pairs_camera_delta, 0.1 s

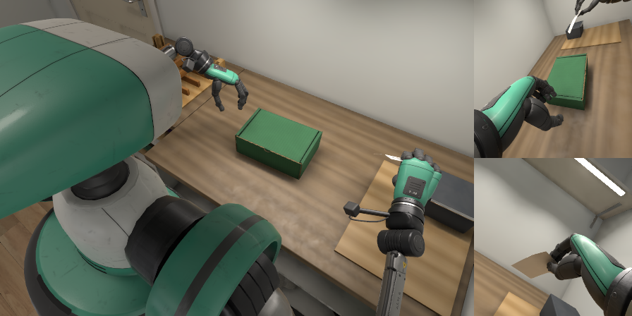R 402 9 698, 41 -29 86, 19 -90 -39, 0, tips 15 42 123, 21 53 124, 5 54 124, -12 49 121, -27 52 109. L -19 -163 917, 14 80 58, -99 12 7, 42, tips 15 -18 124, 21 -76 125, 4 -75 125, -12 -75 122, -27 -77 109. Base. Camera 1610, -5 -63 -78

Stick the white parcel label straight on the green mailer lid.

R: position x=-51 y=-29 z=+24 rotation rx=+0.6 ry=-7.5 rz=-11.3 thumb thumb_x=+1 thumb_y=+9 thumb_z=-3 index index_x=+0 index_y=-7 index_z=-3 middle middle_x=+0 middle_y=-4 middle_z=-2 little little_x=+0 little_y=+0 little_z=+0 | L: position x=+0 y=+0 z=+0 grip=+1 thumb thumb_x=+0 thumb_y=+1 thumb_z=+0 middle middle_x=+0 middle_y=+0 middle_z=+0 ring ring_x=+0 ring_y=+0 ring_z=+0 little little_x=+0 little_y=+0 little_z=+0
